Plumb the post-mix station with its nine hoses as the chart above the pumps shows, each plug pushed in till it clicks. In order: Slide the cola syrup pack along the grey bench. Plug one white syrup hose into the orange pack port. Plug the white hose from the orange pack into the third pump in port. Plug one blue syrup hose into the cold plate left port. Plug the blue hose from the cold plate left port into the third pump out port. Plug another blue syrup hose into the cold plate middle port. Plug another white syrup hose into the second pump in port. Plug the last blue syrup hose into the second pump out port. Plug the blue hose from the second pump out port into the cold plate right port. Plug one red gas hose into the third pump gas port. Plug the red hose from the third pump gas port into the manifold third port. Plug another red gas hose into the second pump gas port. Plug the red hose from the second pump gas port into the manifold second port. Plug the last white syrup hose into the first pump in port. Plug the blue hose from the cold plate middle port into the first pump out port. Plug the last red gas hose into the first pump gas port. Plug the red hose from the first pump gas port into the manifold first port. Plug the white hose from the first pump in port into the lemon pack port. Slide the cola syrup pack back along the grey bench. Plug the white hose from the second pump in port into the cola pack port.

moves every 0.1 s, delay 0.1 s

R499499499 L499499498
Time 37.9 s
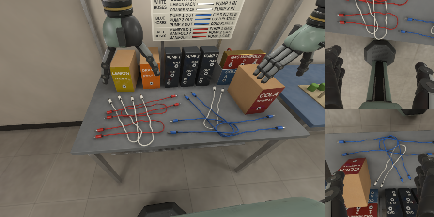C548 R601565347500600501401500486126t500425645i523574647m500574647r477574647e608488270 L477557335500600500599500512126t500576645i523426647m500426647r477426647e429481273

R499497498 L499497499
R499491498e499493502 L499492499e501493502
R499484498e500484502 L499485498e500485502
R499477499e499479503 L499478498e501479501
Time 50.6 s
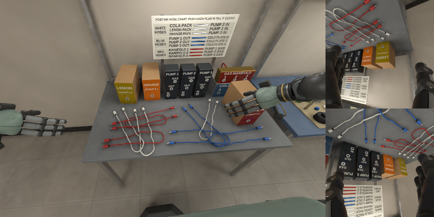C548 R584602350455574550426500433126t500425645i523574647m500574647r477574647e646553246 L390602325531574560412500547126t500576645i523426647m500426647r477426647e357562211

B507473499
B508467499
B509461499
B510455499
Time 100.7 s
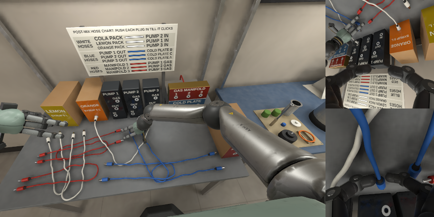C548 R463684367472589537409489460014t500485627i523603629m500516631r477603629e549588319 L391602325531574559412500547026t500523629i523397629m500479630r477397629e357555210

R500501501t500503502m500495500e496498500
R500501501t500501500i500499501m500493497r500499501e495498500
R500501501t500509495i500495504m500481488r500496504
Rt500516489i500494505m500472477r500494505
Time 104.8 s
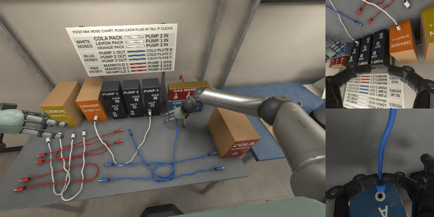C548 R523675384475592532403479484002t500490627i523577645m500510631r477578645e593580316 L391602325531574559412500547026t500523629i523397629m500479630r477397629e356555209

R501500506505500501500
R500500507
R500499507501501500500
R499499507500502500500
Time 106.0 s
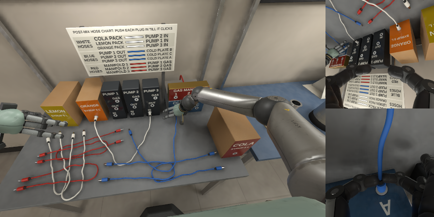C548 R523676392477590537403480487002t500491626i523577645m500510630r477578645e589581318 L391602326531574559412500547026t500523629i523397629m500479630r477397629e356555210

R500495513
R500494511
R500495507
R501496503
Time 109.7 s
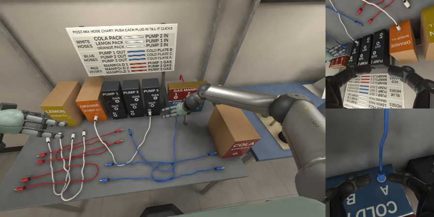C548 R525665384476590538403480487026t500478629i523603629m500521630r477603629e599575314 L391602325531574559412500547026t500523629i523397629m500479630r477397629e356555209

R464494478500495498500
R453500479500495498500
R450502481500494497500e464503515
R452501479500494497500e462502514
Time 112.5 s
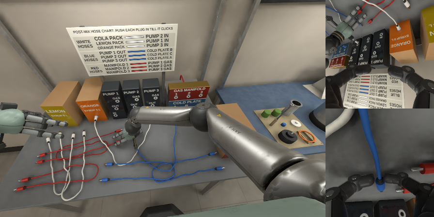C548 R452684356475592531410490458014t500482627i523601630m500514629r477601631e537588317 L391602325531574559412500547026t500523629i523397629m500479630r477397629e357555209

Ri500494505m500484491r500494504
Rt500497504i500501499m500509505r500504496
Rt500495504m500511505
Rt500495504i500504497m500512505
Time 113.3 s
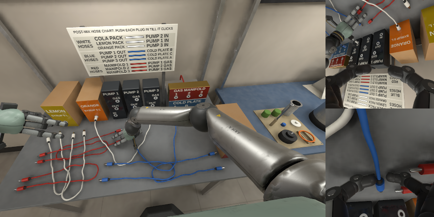C548 R452684356475592531410490458013t500486627i523603629m500517631r477603629e537588317 L391602325531574559412500547026t500523629i523397629m500479630r477397629e357555210

R499502502t500503502m500494500
Rt500497501m500499499
R500502500t500505497i500497503m500485491r500497503
Rt500513491i500495504m500474481r500495504
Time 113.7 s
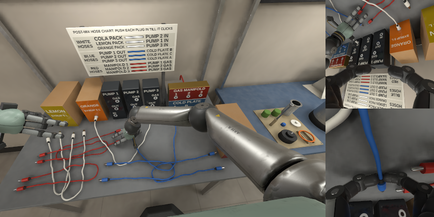C548 R451684357475592531410490458005t500490628i523602629m500512631r477603629e536588317 L391602325531574559412500547026t500523629i523397629m500479630r477397629e357555210

R501502500t500518488i500494505m500469474r500494505
Ri500494505m500471476r500494505
Ri500494505r500494505
Rr500493505
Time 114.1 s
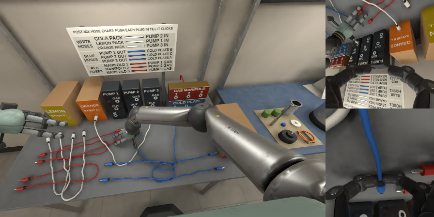C548 R451685357475592531410490458001t500491625i523600631m500509629r477597634e536588316 L391602325531574559412500547026t500523629i523397629m500479630r477397629e357555210

Ri500494505r500493504
Ri500494505r500493504
R502495499r500493504
R502485500r500493504
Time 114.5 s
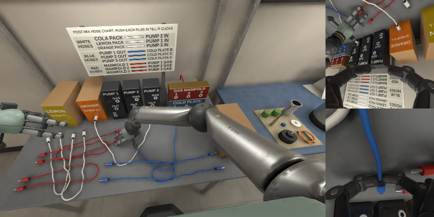C548 R451685357475592531410489458001t500491625i523599632m500510629r477589639e536588317 L391602325531574559412500547026t500523629i523397629m500479630r477397629e357555210

R504472501501501499500i500493505r500493504
R506461501t500514492i500493505m500475481r500493504
R513458504500503498500t500511495i500493504m500479486r500493503
R523460509499505497500t500512494i500494504m500478485e511478510
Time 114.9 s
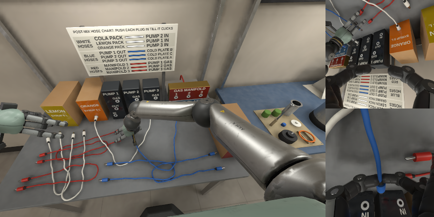C548 R452674357476592532409490459001t500491626i523591638m500510629r477581644e540584319 L391602325531574559412500547026t500523629i523397629m500479630r477397629e357555209

R533472513498507496500t500514492i500497502m500475482e514481509
R541488516497509496500t500516490i500497502m500472478r500501500e517490506
R546494517496510495500t500518488i500499500m500470474r500501500e517492505
R546491517496509495500t500516489i500501500m500472477
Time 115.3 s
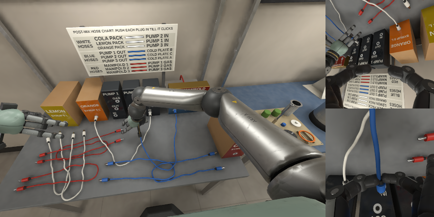C548 R465663363483593531405494468002t500491626i523586642m500510630r477576645e547577323 L391602325531574559412500547026t500523629i523397629m500479630r477397629e357555209

R543487517497509495500t500513492i500499500m500476482r500499500
R539488516497509496500t500510495i500496502m500480487r500497501
R528493517498506497500t500507497i500497502m500484491r500498501
R512500518499503499500i500497502r500500501
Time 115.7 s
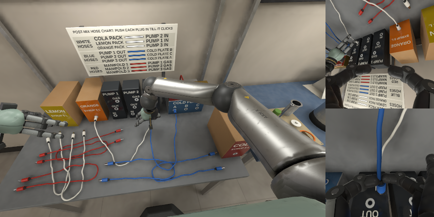C548 R484659370494596528402499482002t500491627i523584643m500510630r477576646e555573325 L391602325531574559412500547026t500523629i523397629m500479630r477397629e357555209

R503502514t500508496i500499500r500501500
R500501506500500499500i500501499m500483489r500501499
R500499500
Ri500499500r500501499
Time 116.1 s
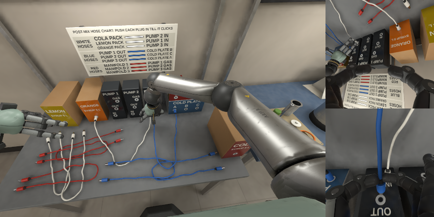C548 R487659376496596527401500484003t500490628i523581644m500510631r477576646e553572325 L391602325531574559412500547026t500523629i523397629m500479630r477397629e357555209

hold
hold
Ri500497501r500501500
hold
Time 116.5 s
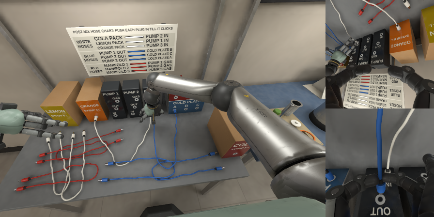C548 R487659376496596527401500484003t500490628i523580644m500510631r477577645e553572325 L391602325531574559412500547026t500523629i523397629m500479630r477397629e357555209

R501499502501500501500
R501500507503500501500
R502500510504500501500
R501500510503500501500
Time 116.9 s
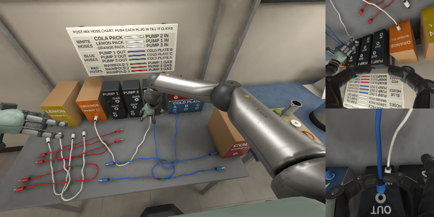C548 R487659379495595530401500484003t500490628i523578645m500510631r477578645e554572325 L391602325531574559412500547026t500523629i523397629m500479630r477397629e357555209

R501499510502500500500
R500499507501501500500
R500499506
R500499505501501500500
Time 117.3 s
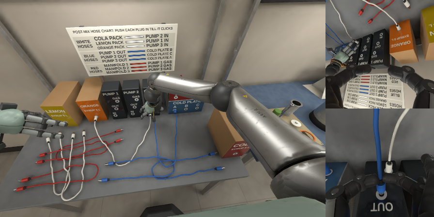C548 R487660383495595532401500485003t500490628i523578645m500510631r477578645e552572325 L391602325531574559412500547026t500523629i523397629m500479630r477397629e357555209

R500499505501502500500
R500499505
R501498506
R501498508500501501500t500511494m500480486
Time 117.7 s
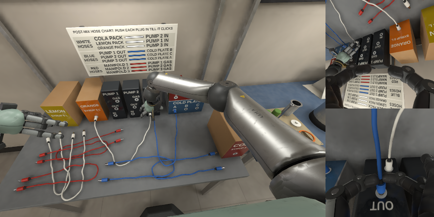C548 R486660385496594533401501486003t500490627i523578645m500510631r477578645e550572325 L391602325531574559412500547026t500523629i523397629m500479630r477397629e357555209

R502498510t500513492m500477483
R502499510500500500500t500515491m500474480
R502497512t500516489m500472477
R501496513t500517488m500470475
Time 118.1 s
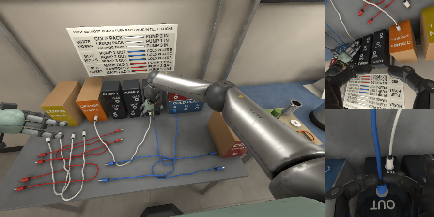C548 R486660388496595532401500486002t500491627i523578645m500510631r477578645e548572325 L391602326531574559412500547026t500523629i523397629m500479630r477397629e357555210

R501497513t500518487m500469473
Rt500518488
R501497507m500469474
R501497503
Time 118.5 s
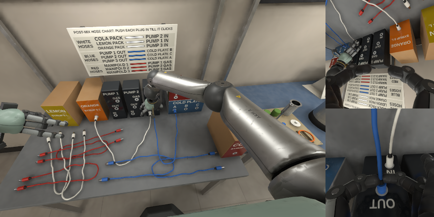C548 R486660389496594533401500486001t500492626i523578645m500510630r477578645e547572326 L391602326531574559412500547026t500523629i523397629m500479630r477397629e357555211

R501498500
R501498497
hold
R501498500
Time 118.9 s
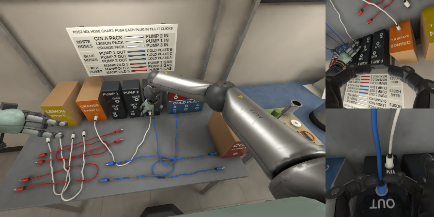C548 R486660388496594533401500487001t500492626i523578645m500510630r477578645e548572324 L391602325531574559412500547026t500523629i523397629m500479630r477397629e357555209

Rt500516490i500499500m500471477
Rt500517488m500469474
hold
hold
R501499501i500501500m500470475r500501500
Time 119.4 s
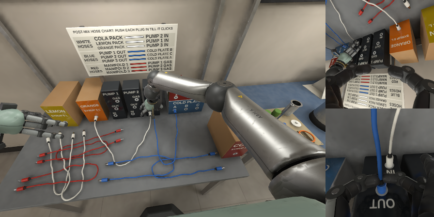C548 R486660388496594533401500487001t500492626i523577645m500510630r477578645e548572325 L391602325531574559412500547026t500523629i523397629m500479630r477397629e357555209

Rt500510494i500508497m500478484r500508496
R501500501t500496500i500515492m500496495r500518489
Rt500487503i500519489m500509500r500518489
Rt500486503i500513491m500511500r500515490
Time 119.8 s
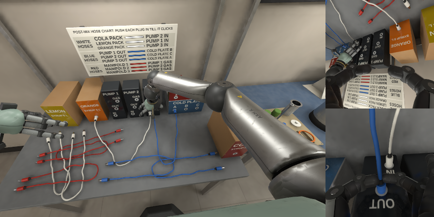C548 R486660388496594533401500487004t500489626i523587641m500511630r477588640e548572325 L391602325531574559412500547026t500523629i523397629m500479630r477397629e357555209

R502498499t500486504i500512490m500512501r500511492
R502493493t500494501m500506501
R503486488i500506495m500501501
R504482484t500501499i500502499m500499500r500502498
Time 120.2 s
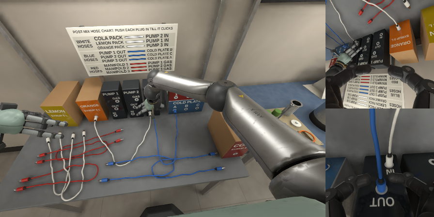C548 R486658387496594533401500487028t500477629i523601630m500522630r477601631e549572324 L391602325531574559412500547026t500523629i523397629m500479630r477397629e357555209

R504480483
R503483486t500501500i500500501
R503487490
R502493494
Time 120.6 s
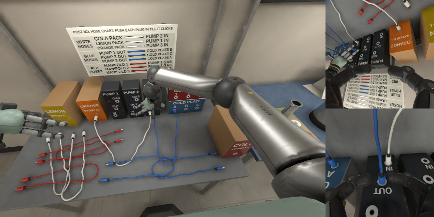C548 R487651381496594533401500487026t500478629i523603629m500521631r477601631e554569326 L391602325531574559412500547026t500523629i523397629m500479630r477397629e357555209

R501497497i500501499
hold
hold
R505490492500499500500e504490502
R511479485501498500500e514477504
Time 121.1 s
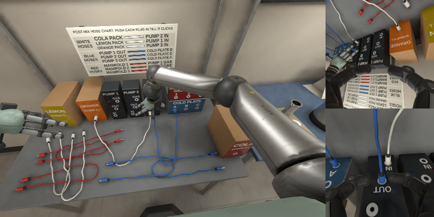C548 R487650380496594533401500487026t500478629i523601630m500521630r477601631e555568326 L391602325531574559412500547026t500523629i523397629m500479630r477397629e357555209

R525474484503496500500e533469503
R539476485503494501500e546465500 Le499500503
R548478487504492502500e558472495
R551480489504491502500e562486488
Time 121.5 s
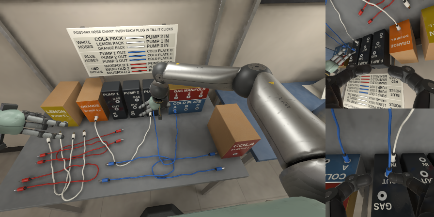C548 R496641374493593536402500481026t500478629i523602630m500521630r477601631e569557327 L391603325531574559412500547026t500523629i523397629m500479630r477397629e357556209

R551479490504491502500e562490482
R548478489504491502500e559492477
R548479488504491502500
R549479489504491503500
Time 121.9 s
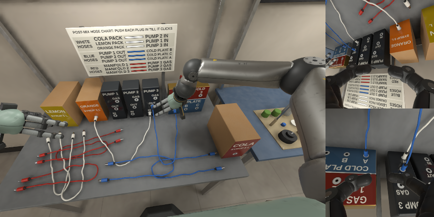C548 R517631369485590541405499468026t500478629i523602630m500521630r477601631e596551319 L391602325531574559412500547026t500523629i523397629m500479630r477397629e356556209

R550480490504491503500
R551481490504491503500
R551480490504491503500
R549480490504491503500
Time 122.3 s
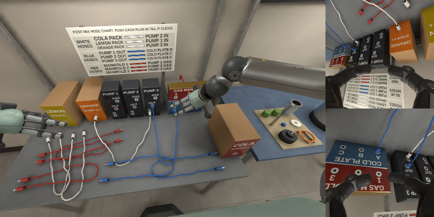C548 R538623365476586544411498455026t500478629i523602630m500521630r477601631e621550301 L391602325531574559412500547026t500523629i523397629m500479630r477397629e356556209

R549480489504492503500
R549479488504492503500
R548479487504491504500
R547479485505491504500
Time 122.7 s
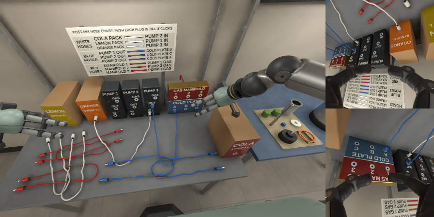C548 R559614361467582546417498444026t500478629i523602630m500521630r477601631e637551278 L391602325531574559412500547026t500523629i523397629m500479630r477397629e356556209

R544480482505493503500
R540481480505494503500
R530485481505495502500
R520489486504497501500
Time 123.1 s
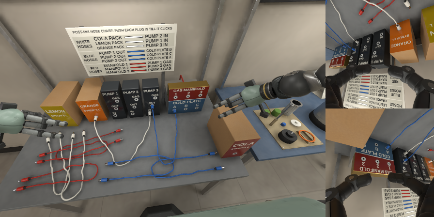C548 R578605354457577548424499435026t500478629i523602630m500521630r477601631e644552254 L391602326531574559412500547026t500523629i523397629m500479630r477397629e356556210

R510494492
hold
R500499500500500500500
hold
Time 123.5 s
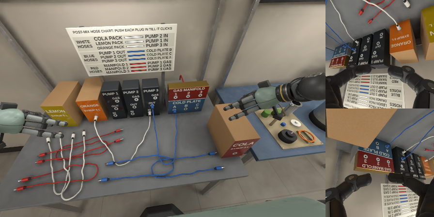C548 R583602350455575550426500433026t500478629i523602630m500521630r477601631e645553247 L391602326531574559412500547026t500523629i523397629m500479630r477397629e356556210

hold
hold
R500499498
hold
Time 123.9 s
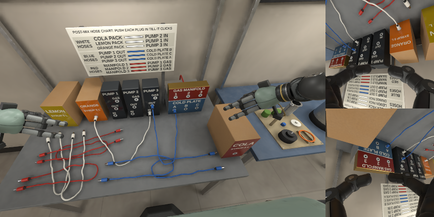C548 R583602350455574550426500433026t500478629i523602630m500521630r477601631e645553247 L391602326531574559412500547026t500523629i523397629m500479630r477397629e356556210

R499499499
hold
hold
hold
B500497500
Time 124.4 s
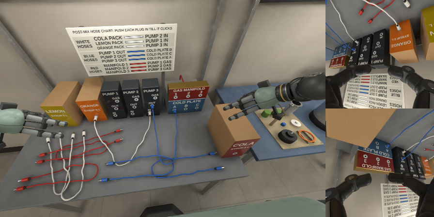C548 R583602350455575550426500433026t500478629i523602630m500521630r477601631e645553247 L391602326531574559412500547026t500523629i523397629m500479630r477397629e356556210

B500488500
B501476500
B502463501
B502453501
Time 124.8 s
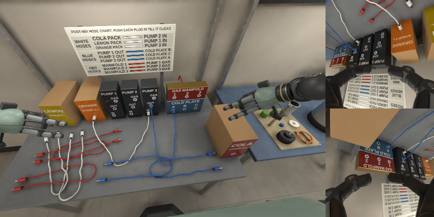C548 R584601350456575550426501433026t500478629i523602630m500521630r477601631e648553247 L391603326532574559412500547026t500523629i523397629m500479630r477397629e358556210

B502444500
B502438500
B502437501
B502438501
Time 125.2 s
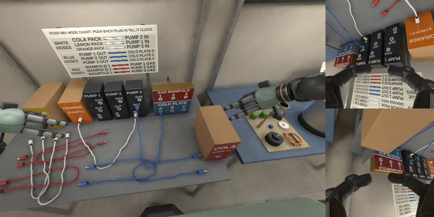C548 R583602350455575550426500433026t500478629i523602630m500521630r477601631e645553246 L391602326531574559412500547026t500523629i523397629m500479630r477397629e356555210

B502443500
B502448500
B501458501
B501469501
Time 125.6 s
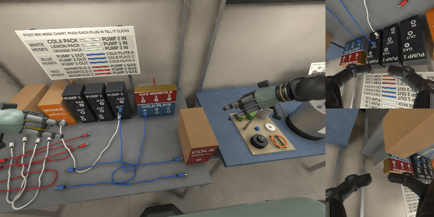C548 R583602350455574550426500433026t500478629i523602630m500521630r477601631e645553247 L390602326531574559412500547026t500523629i523397629m500479630r477397629e355556210

B501480500
hold
hold
hold
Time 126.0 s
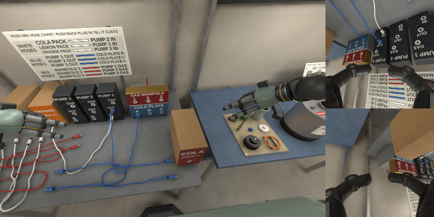C548 R582602350455574550426500433026t500478629i523602630m500521630r477601631e644553247 L390602325531574559411500547026t500523629i523397629m500479630r477397629e354556209

hold
hold
hold
hold
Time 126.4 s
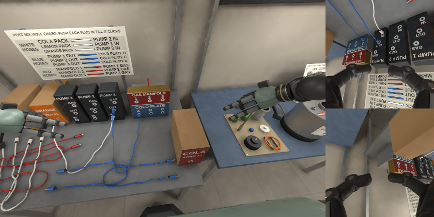C548 R583602350456575550426501433026t500478629i523602630m500521630r477601631e646553247 L391602326531574559412500547026t500523629i523397629m500479630r477397629e356556210

hold
hold
hold
L496505500498496500500
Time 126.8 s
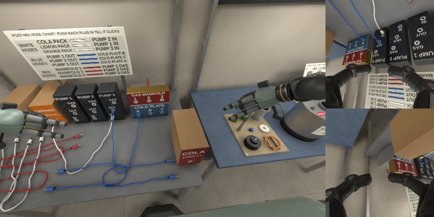C548 R583602350455575550426500433026t500478629i523602630m500521630r477601631e645553247 L391602326531574559412500547026t500523629i523397629m500479630r477397629e356556210

L493511502496491500500
L490516504495487500500
L488520504494484500500
L488521503494483499500
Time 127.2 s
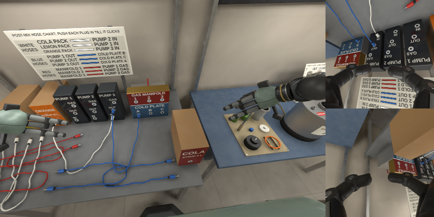C548 R583602350455575550426500433026t500478629i523602630m500521630r477601631e645553247 L388606327524577559407502536026t500523629i523397629m500479630r477397629e355555212

L489521501494483499500
L490521500494482500500
L491520499495482500500
L493520498495482499500
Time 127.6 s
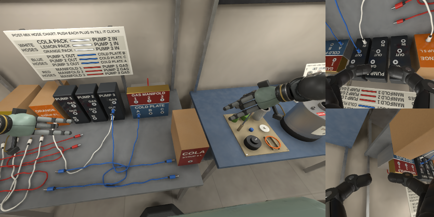C548 R583602350455575550426500433026t500478629i523602630m500521630r477601631e645553247 L382616328511582556401506511026t500523629i523397629m500479630r477397629e355554217

L494520497496482499500
L494520496496482499500
L495519495496482499500
L496519494496482499500
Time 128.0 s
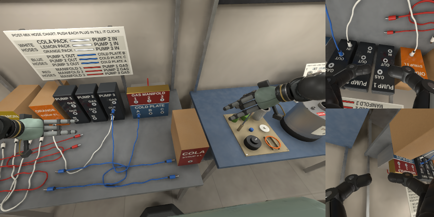C548 R583602350455575550426500433026t500478629i523602630m500521630r477601631e645553247 L379625327497586551402507483026t500523629i523397629m500479630r477397629e354553222

L497518493496482499500
L498517492497481498500
L499516492497481498500
L499517490497482499500
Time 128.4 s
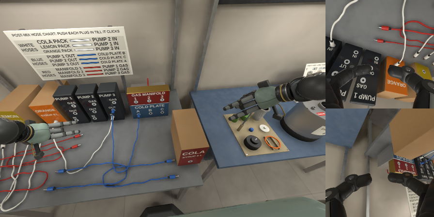C548 R583602350455575550426500433026t500478629i523602630m500521630r477601631e645553246 L377633324487589544410508457026t500523629i523397629m500479630r477397629e354553228

L499516490498482499500
L500516489498481498500e502498519
L501515489498482498500
L501515489499482499500
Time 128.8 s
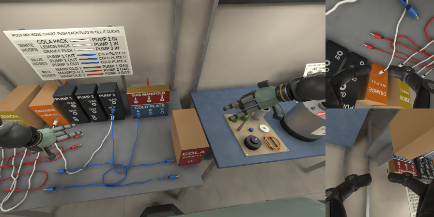C548 R583602350455575550426500433026t500478629i523602630m500521630r477601631e645553246 L377641320478591536426508433026t500523629i523397629m500479630r477397629e355553235

L501516487498481499500
L501516488499481498500
L501517487499481498500
L501517487499482498500
